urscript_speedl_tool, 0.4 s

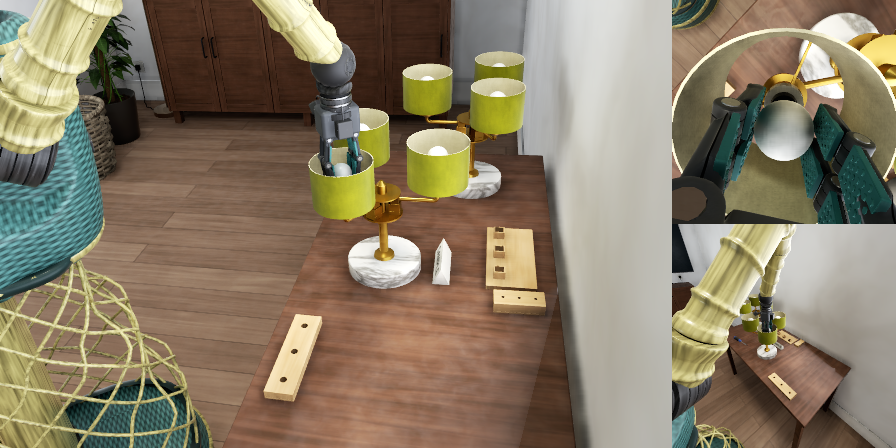R -34 613 1175, 0 100 0, 94 0 33, 42. Base. Camera 937, -4 53 84, 100 7 0

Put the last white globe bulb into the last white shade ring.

speedl(in_tool([-0.002, 0.002, 0.001, -0.01, -0.01, 2.06]), a=5)
rq_move(165)
set_base([0.000, 0.000, 0.000])
